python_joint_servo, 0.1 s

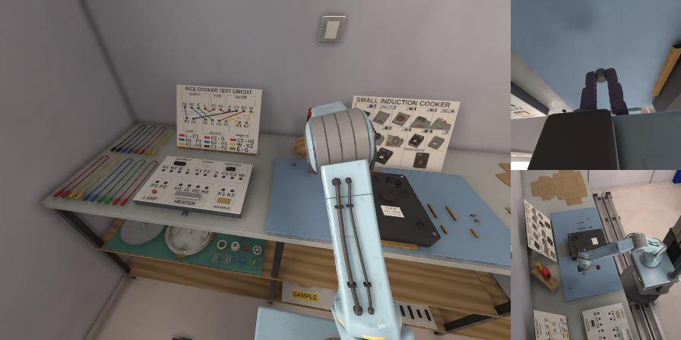R joints -26 39 -30 87 2 70 -28, 619 73 84, 0 0 -100, 0 -100 0, 14. Torso joints 403. Base. Camera 23 198 598, 74 12 -67, 16 -99 0
arm.servo_j([-0.450, 0.683, -0.516, 1.514, 0.035, 1.220, -0.495])
arm.gripper.move(0.014)
torso.move(0.403)
base.move(0.000, 0.000, 0.000)

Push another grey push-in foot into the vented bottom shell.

arm.servo_j([-0.419, 0.575, -0.529, 1.711, 0.040, 1.112, -0.543])
arm.gripper.move(0.000)
